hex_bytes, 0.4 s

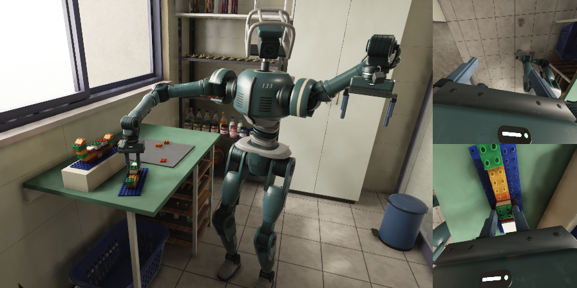R -363 594 1172, 0 100 1, -100 0 -9, 34. L 461 229 827, 0 100 0, -83 0 56, 110. Base. Camera 679, 1 37 93, 100 -4 0

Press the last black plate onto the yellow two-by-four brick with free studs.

7F17F97DD7FE80281B9F7800800800800800800000800800800
